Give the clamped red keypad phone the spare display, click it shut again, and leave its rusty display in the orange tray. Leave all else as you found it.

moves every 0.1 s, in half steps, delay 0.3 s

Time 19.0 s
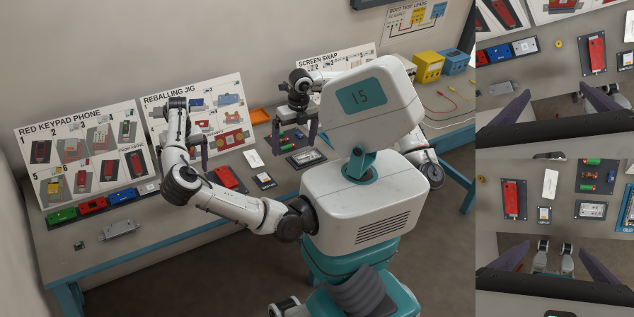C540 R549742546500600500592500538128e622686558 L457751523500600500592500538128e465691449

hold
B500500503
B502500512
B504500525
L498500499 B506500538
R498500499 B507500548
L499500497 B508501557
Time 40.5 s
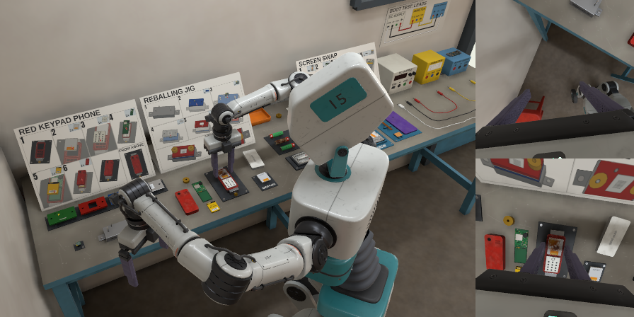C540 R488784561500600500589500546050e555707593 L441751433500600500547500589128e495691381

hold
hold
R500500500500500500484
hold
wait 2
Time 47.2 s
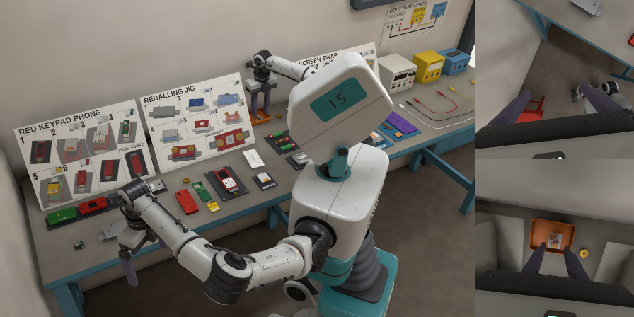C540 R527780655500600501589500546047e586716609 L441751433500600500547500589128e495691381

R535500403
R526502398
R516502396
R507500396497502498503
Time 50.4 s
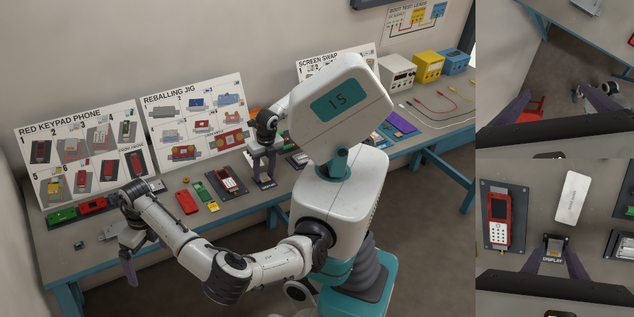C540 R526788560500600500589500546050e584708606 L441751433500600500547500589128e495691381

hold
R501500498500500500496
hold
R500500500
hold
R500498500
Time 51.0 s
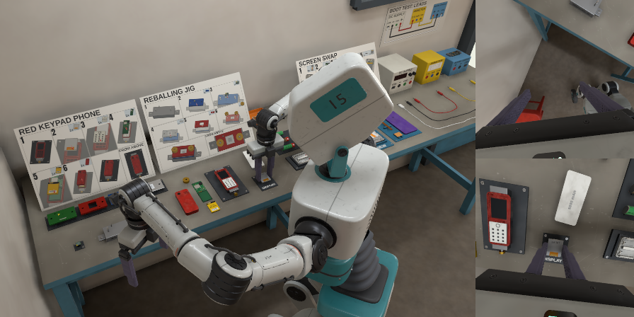C540 R526788560500600500589500546037e584709606 L441751433500600500547500589128e495691381

R500490500
R497478501
R486464501
R468456500
R439466502
R414482502e436484475
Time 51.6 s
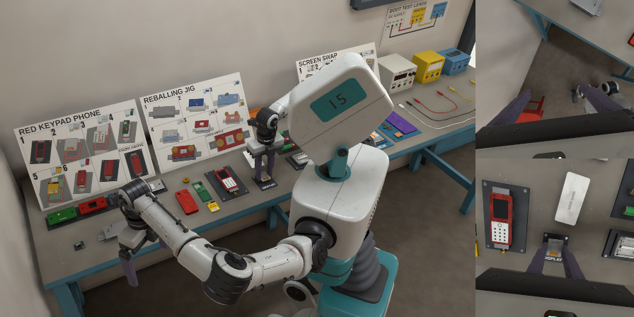C540 R526785560500600500589500546037e584708606 L441751433500600500547500589128e495691381

R402494502e427492470
R400500502e429496467
R407502502
R418506502
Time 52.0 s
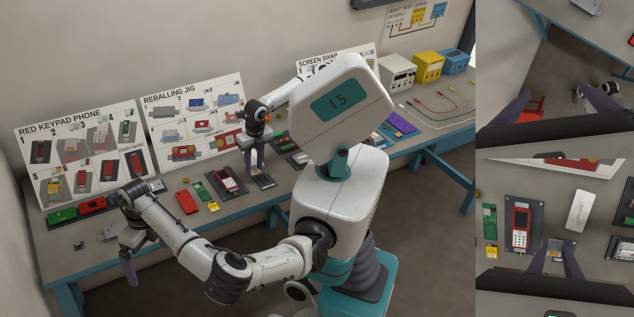C540 R514778560501600500589499546037e575704602 L441751433500600500547500589128e495691381

R438512504
R457518503
R478516501
R493512500
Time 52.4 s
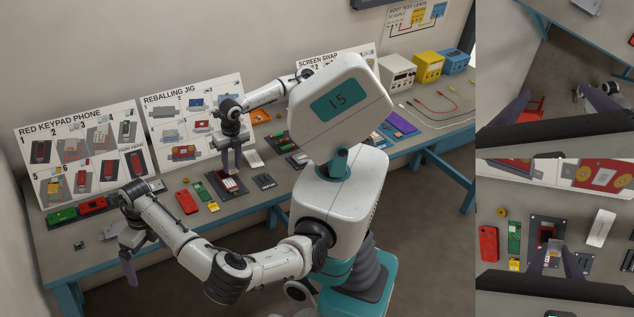C540 R494779560502600500589499546037e560705594 L441751433500600500547500589128e495691381

hold
hold
hold
R500508500498500496500
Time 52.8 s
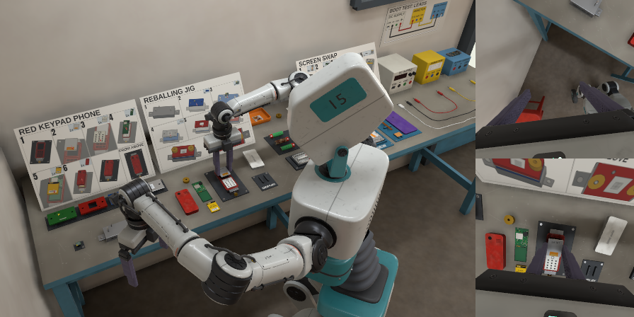C540 R488782561501600500589499546037e555707592 L441751433500600500547500588128e495691381

R502516501498500492500
R500514500
R499508502
R499504502
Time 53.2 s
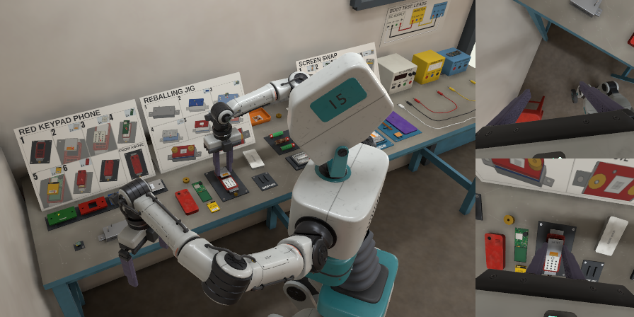C540 R488782561501600499589499546037e555707592 L441751433500600500547500589128e495691381

R496502502
R496504502502502504500
R497504501502500508500
R500504500500500507500
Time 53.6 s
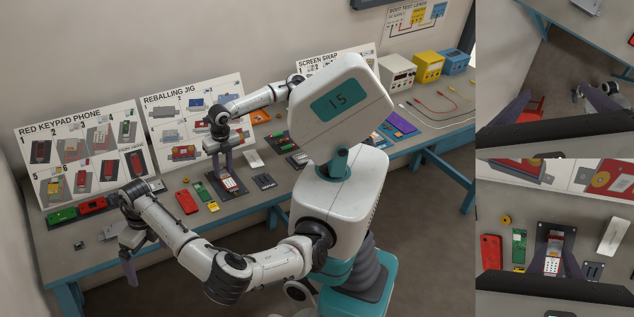C540 R488785561504600499589497546037e554709592 L441751433500600500547500589128e495691381

R503502499
hold
hold
R500502500500500500513
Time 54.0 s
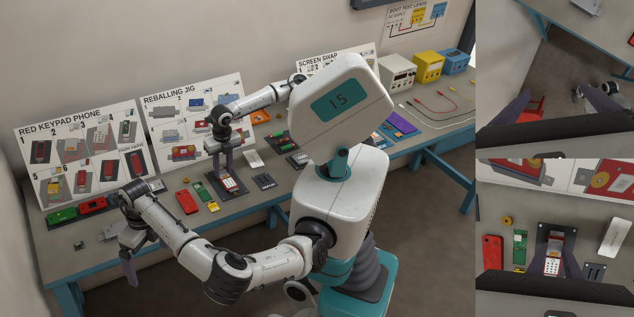C540 R488785561500600500589500546037e555708593 L441751433500600500547500589128e495691381

hold
hold
hold
R500498500
R500488500
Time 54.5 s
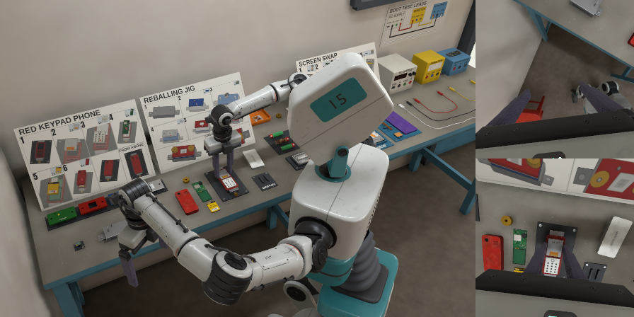C540 R488785561500600500589500546050e555708593 L441751433500600500547500589128e495691381

R498478496
R486472485
R470474467
R453482445
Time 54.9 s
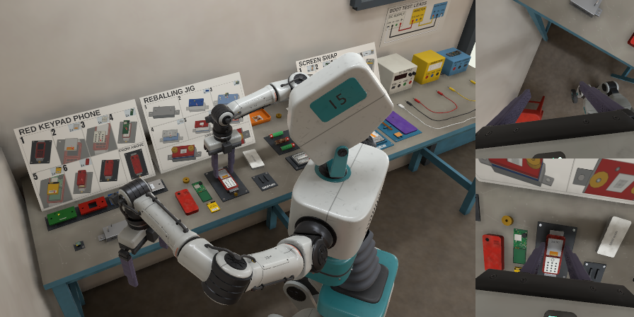C540 R488783561500600500589500546050e555708593 L441751433500600500547500589128e495691381

R443494435e441494438
R443504435
R449510443
R466520460
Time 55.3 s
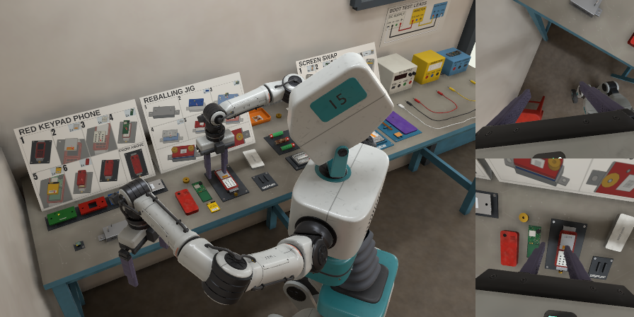C540 R478779550501600500589500546050e546706583 L441751433500600500547500589128e495691381

R479526476
R489524491
R497516498
R500508500
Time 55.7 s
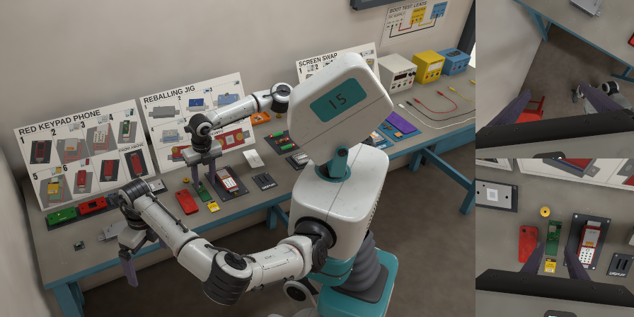C540 R471782542501600500589499546050e538708575 L441751433500600500547500589128e495691381

R500504500
hold
hold
hold
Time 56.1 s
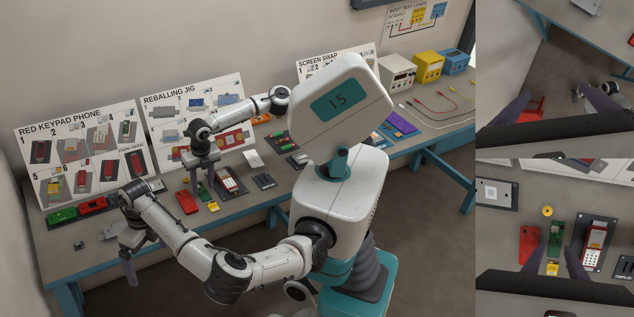C540 R470785541500600500589500546050e537710574 L441751433500600500547500588128e495691381

R500510500
R500520500
R502526501
R499526502
R499518502
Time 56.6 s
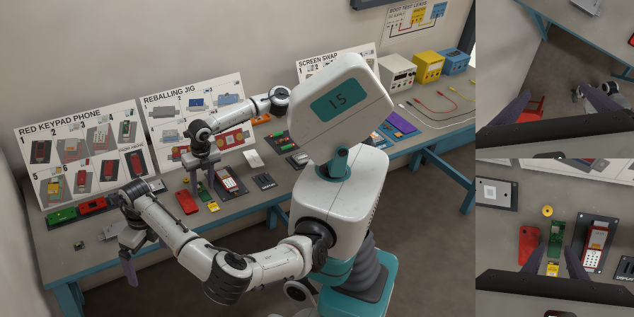C540 R470787541500600500589500546050e537710574 L441751433500600500547500589128e495691381

R500508500
hold
hold
R500500500500500500484
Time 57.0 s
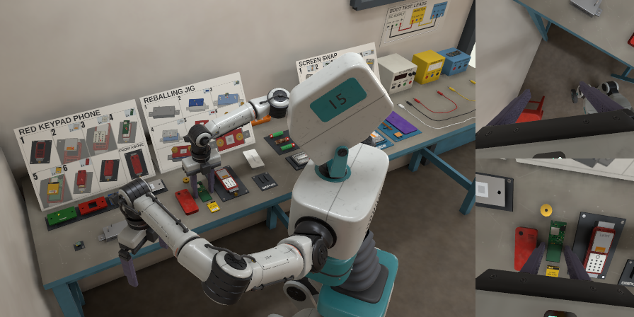C540 R470791541500600500589500546050e536713574 L441751433500600500547500589128e495691381

hold
hold
hold
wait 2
R500500500500500500495
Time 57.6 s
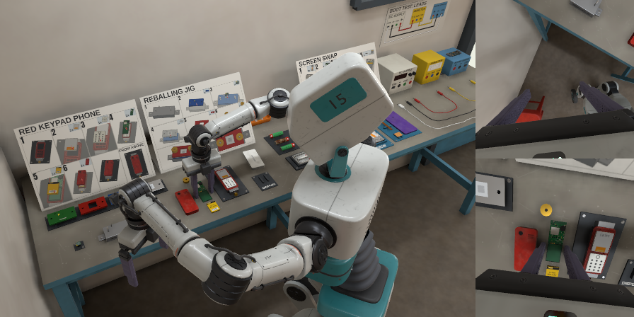C540 R470791541500600500589500546038e536713574 L441751433500600500547500589128e495691381

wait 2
R500488500
R500476500
R505458503
R517448510
R544454523
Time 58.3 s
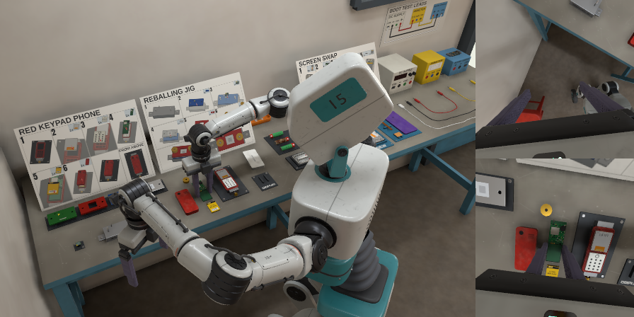C540 R470789541500600500589500546037e537713574 L441751433500600500547500589128e495691381

R571470533
R578486540e563474559
R573498537e558484552
R556510527
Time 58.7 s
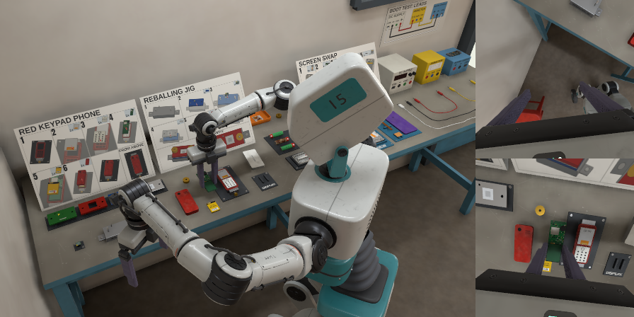C540 R479779546499600500589501546037e545706582 L441751433500600500547500589128e495691381

R539516520
R522516510
R506512501
R500506500
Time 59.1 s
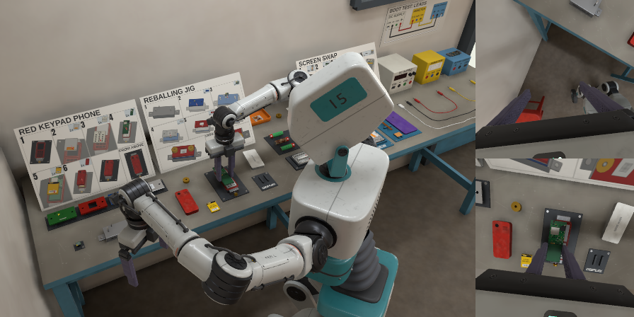C540 R490780552499600500589501546037e554704590 L441751433500600500547500589128e495691381

hold
hold
hold
R498504499
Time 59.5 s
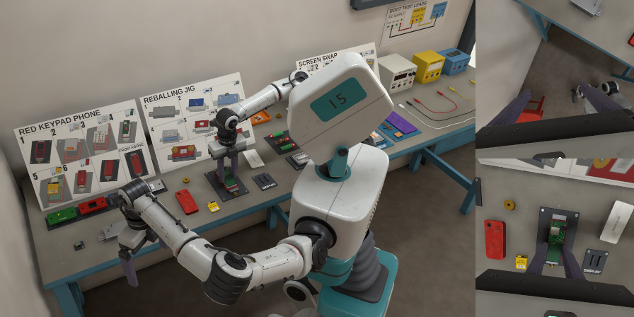C540 R492782552500600500589500546037e555705592 L441751433500600500547500589128e495691381

R498508499
R498510499
R500506500
R500506500
R500506500
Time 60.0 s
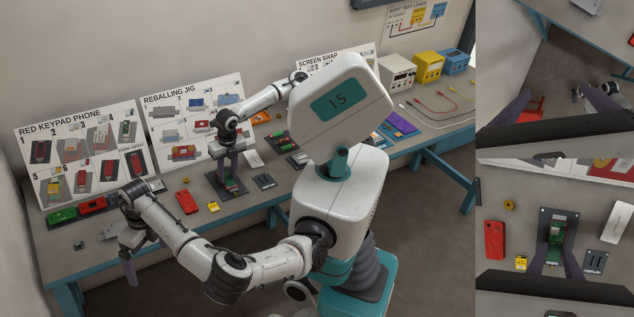C540 R492783552500600500589500546037e555705592 L441751433500600500547500589128e495691381

R500504500
hold
hold
R500502500500500500513
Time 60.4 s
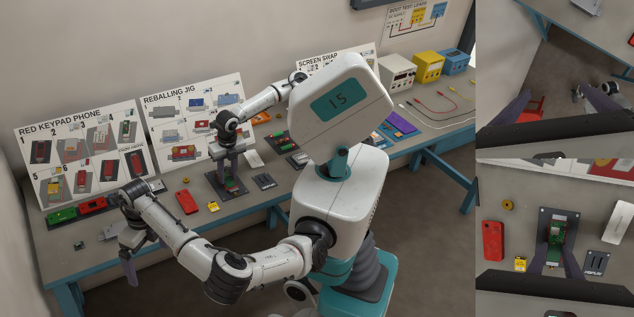C540 R492784552500600500589500546037e555706592 L441751433500600500547500589128e495691381

hold
hold
hold
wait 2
R500492500
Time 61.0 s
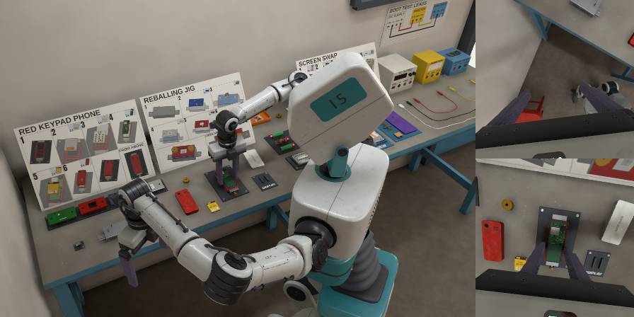C540 R492785552500600500589500546050e555706592 L441751433500600500547500589128e495691381

R500482500
R494474487
R482474462
R472482436500500500497
R464492417
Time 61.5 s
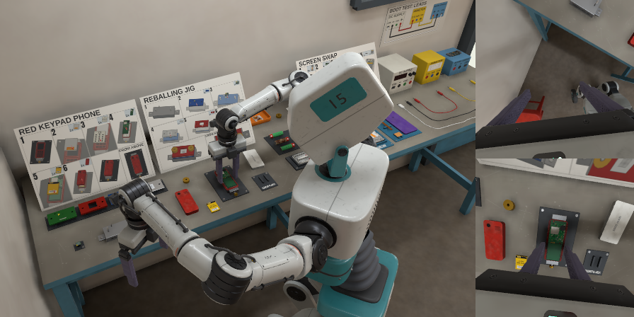C540 R492781551500600500589500546050e555705591 L441751433500600500547500589128e495691381

R461502411500500500496e443496435
R463506416e448498434
R471512433
R482524455
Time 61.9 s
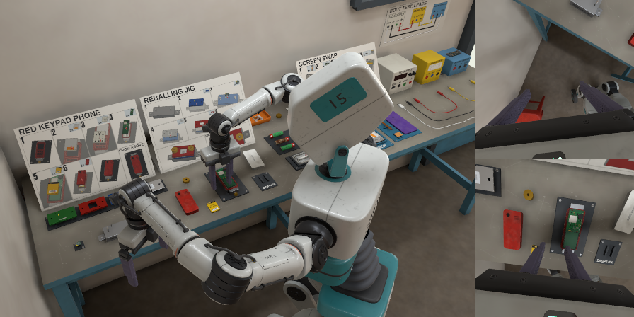C540 R485779537500600500589500546050e547704584 L441751433500600500547500589128e495691381

R490528478
R495522493
R499512497
R500506500
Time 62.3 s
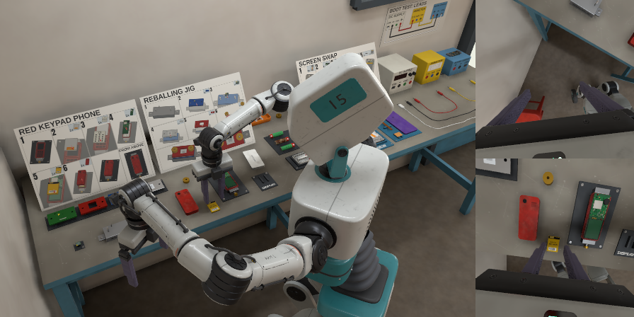C540 R480783525500600500589499546046e538705572 L441751433500600500547500589128e495691381

hold
hold
hold
R500508500
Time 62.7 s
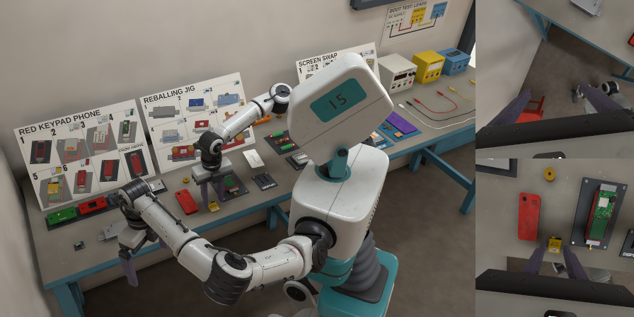C540 R480785524500600500589500546046e537706571 L441751433500600500547500589128e495691381

R500518500
R499524502
R500524500
R500516500
R500506500
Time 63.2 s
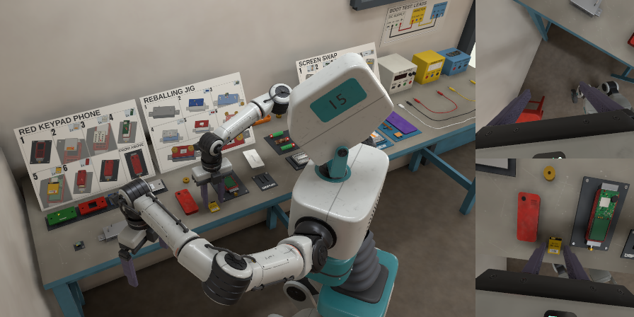C540 R480787524500600500589500546046e537707572 L441751433500600500547500589128e495691381

R500502500
R500502500500500500484
hold
hold
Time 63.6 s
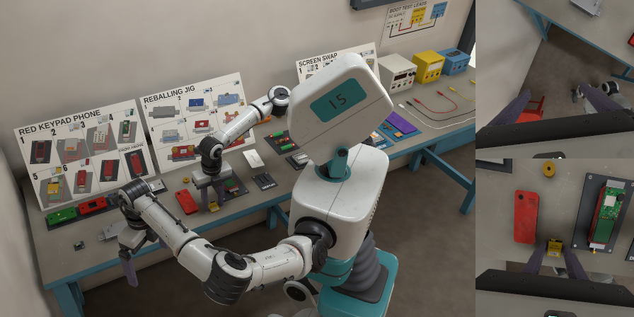C540 R480790524500600500589500546046e536709572 L441751433500600500547500589128e495691381

hold
hold
hold
R500488500500500500496
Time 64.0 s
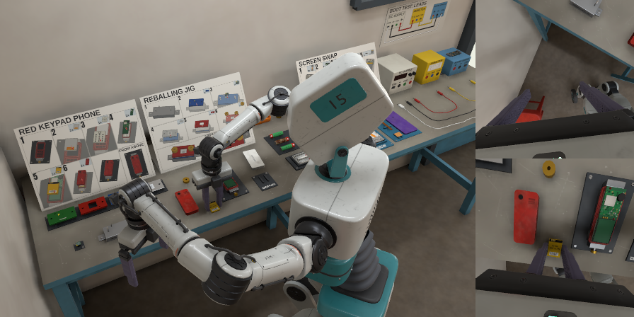C540 R480791524500600500589500546034e536709572 L441751433500600500547500589128e495691381

R502474501
R504454509
R513444521
R530454549
R546472577e555478561
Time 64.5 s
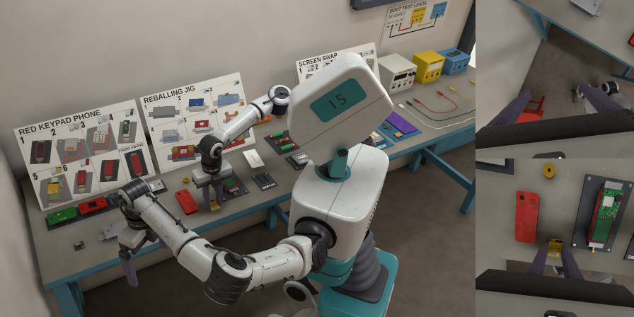C540 R480788524500600500589500546033e537708572 L441751433500600500547500589128e495691381

R549488583e560486564
R546500577
R534510561
R525514544
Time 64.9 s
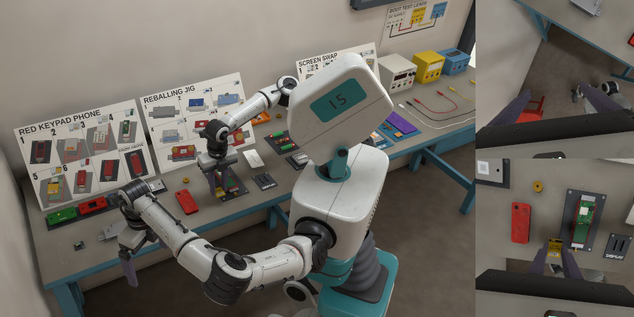C540 R487778537499600500589501546033e548702584 L441751433500600500547500588128e495691381

R515514522
R503512506
hold
R500502500
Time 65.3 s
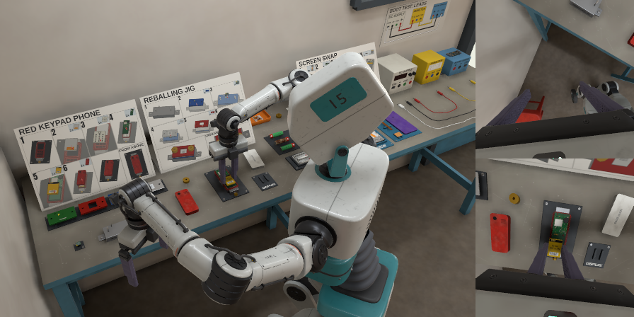C540 R494780549500600500589500546033e556704592 L441751433500600500547500589128e495691381

hold
R500500500
hold
R498504499499500495500
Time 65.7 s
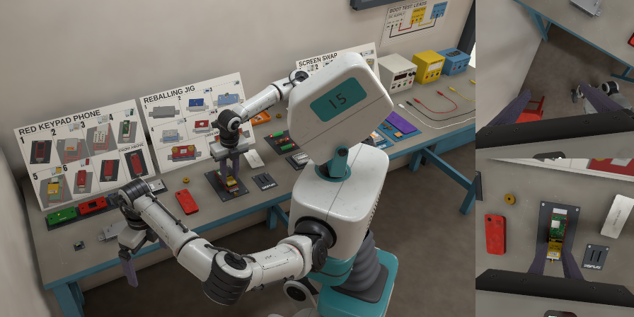C540 R494781549500600500589500546033e555704591 L441751433500600500547500589128e495691381

R498508499498500492500
R500508500499500495500
R500506500
R497502501
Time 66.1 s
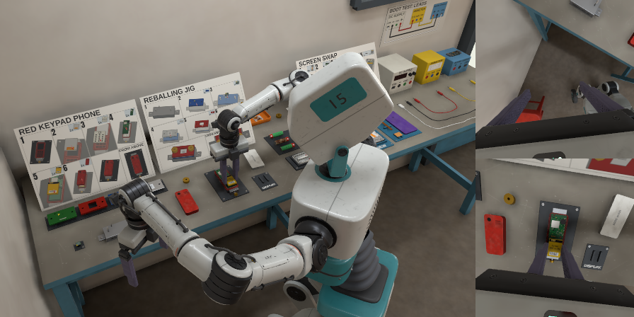C540 R494782549502600499589498546033e554705591 L441751433500600500547500589128e495691381

R495502501
R496502502502500504500
R497502501502500508500
R500502500
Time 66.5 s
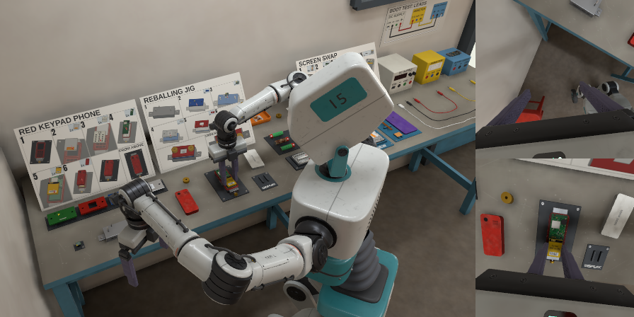C540 R494783549504600499589497546033e554706590 L441751433500600500547500589128e495691381

R503502499
hold
hold
R500502500500500500500
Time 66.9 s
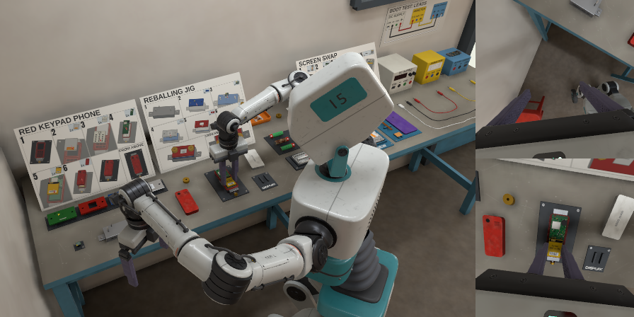C540 R493783549500600500589500546033e555705591 L441751433500600500547500588128e495691381

hold
R500502500500500500513
hold
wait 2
R500498500
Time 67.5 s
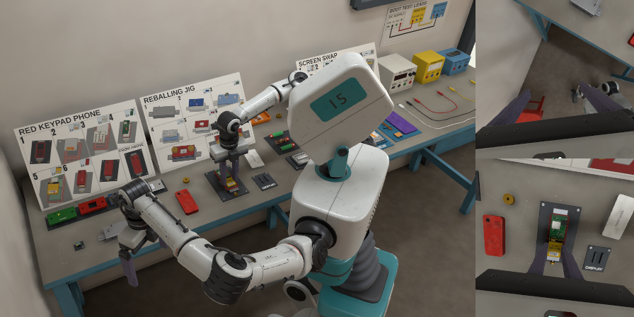C540 R494783549500600500589500546033e555705591 L441751433500600500547500589128e495691381

R500486500
R497476498
R474478485
R449486473500500500508
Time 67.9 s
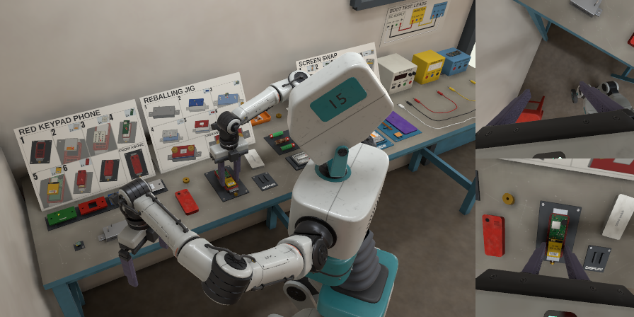C540 R494783549500600500589500546046e555705591 L441751433500600500547500589128e495691381

R426494460e440500440
R411498454500500500515
R406500451
R408500452501500503518
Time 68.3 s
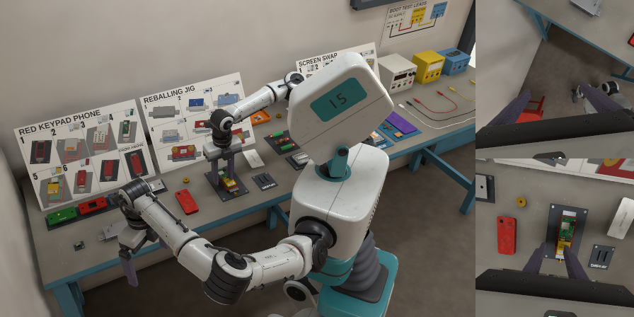C540 R484779544501600500589500546046e547704584 L441751433500600500547500589128e495691381

R413504455501500503500
R423508461
R444520473
R466528483
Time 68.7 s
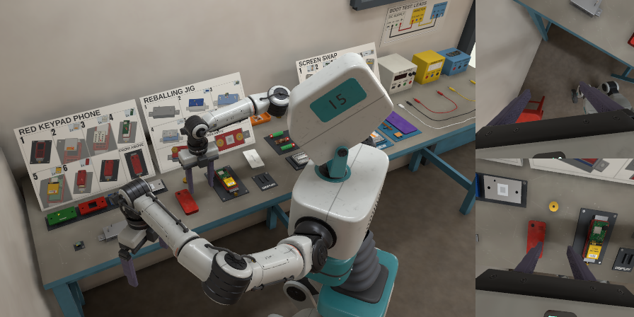C540 R466779535501600500589499546064e535708569 L441751433500600500547500589128e495691381

R483526493
R492516498
R497508501
R499504502
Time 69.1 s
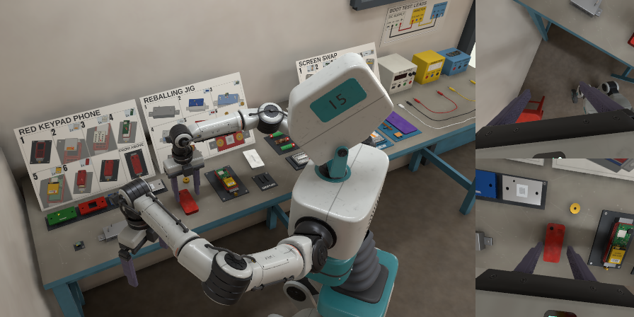C540 R456783529501600500589499546064e527714554 L441751433500600500547500588128e495691381

hold
hold
hold
R500508500
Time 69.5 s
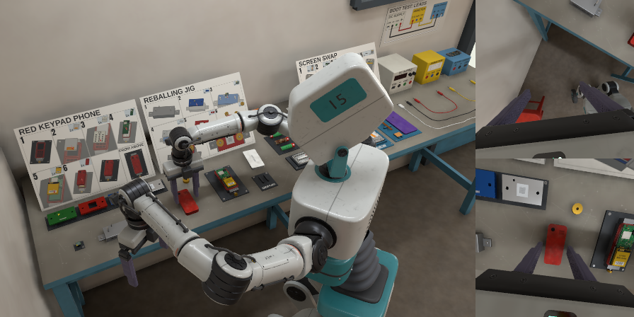C540 R455785529500600500589500546064e527716553 L441751433500600500547500589128e495691381

R499518502
R499524502
R500522500
R502514501
R500506500
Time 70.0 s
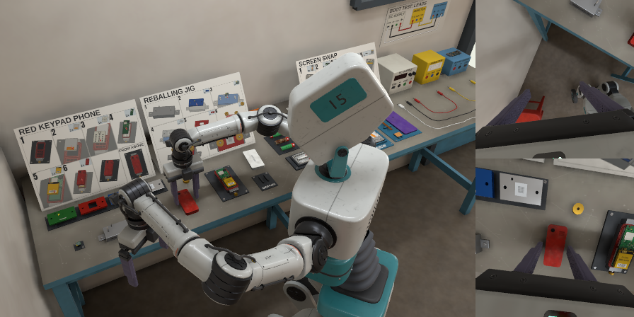C540 R455788529500600500589500546064e527717553 L441751433500600500547500589128e495691381

R500502500
hold
hold
R500500500500500500482
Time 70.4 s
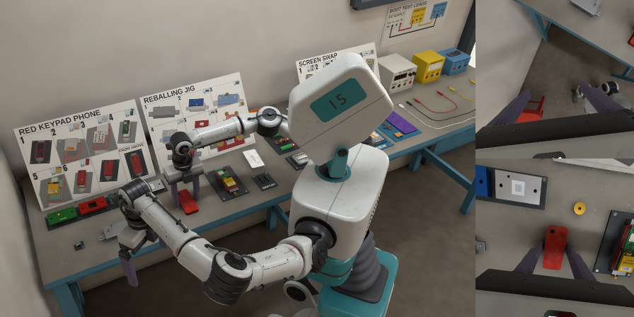C540 R455790530500600500589500546064e526718554 L441751433500600500547500589128e495691381

hold
hold
hold
hold
R500500500500500500495
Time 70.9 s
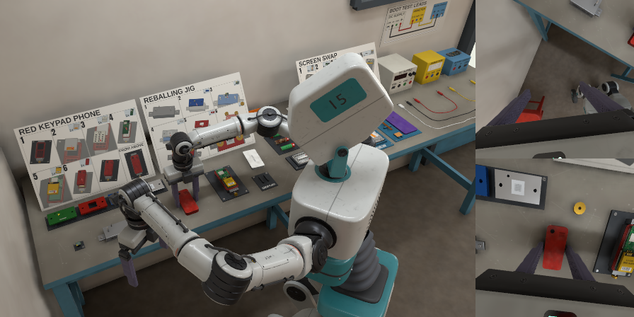C540 R455790530500600500589500546049e526718554 L441751433500600500547500589128e495691381

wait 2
R500490500
R500478500
R505460503
R513450510
R535452527
R559466543
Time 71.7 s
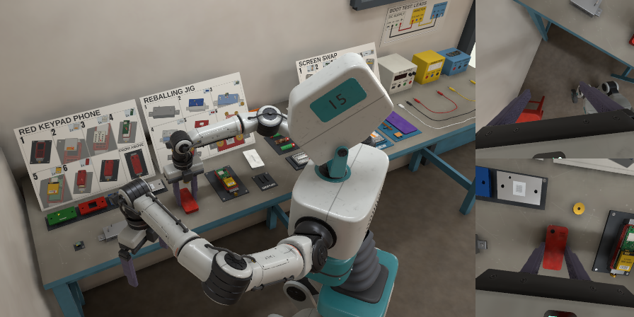C540 R455788530500600500589500546049e527717554 L441751433500600500547500589128e495691381

R571482552e551464589
R575494554e555470582
R577500555
R575502554
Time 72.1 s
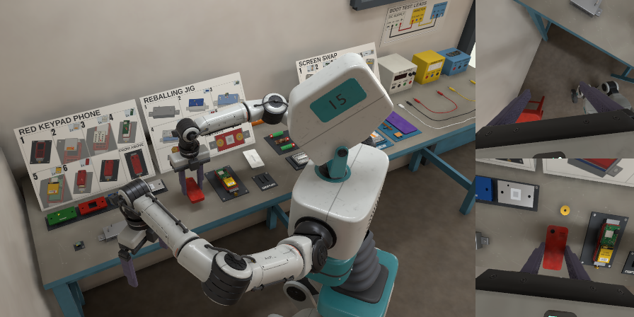C540 R463779535499600501589501546049e532710565 L441751433500600500547500589128e495691381

R570502551
R564502546
R548506537
R533510526
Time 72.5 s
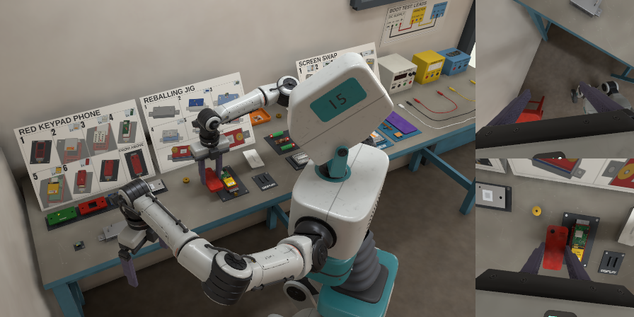C540 R481778548499600500589501546049e549704585 L441751433500600500547500589128e495691381

R518512513
R507510504
R502506501
hold
